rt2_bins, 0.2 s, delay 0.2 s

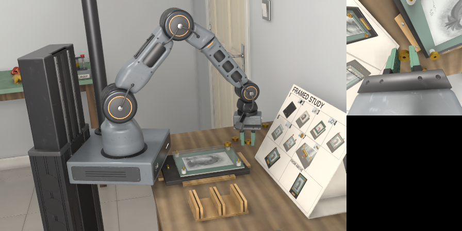R 468 168 79, 0 0 -100, -100 5 0, 24. Base. Camera 526 -1324 711, -20 92 -33, 98 19 -8

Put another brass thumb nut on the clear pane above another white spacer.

0 120 107 125 129 128 153 255 128 128 128
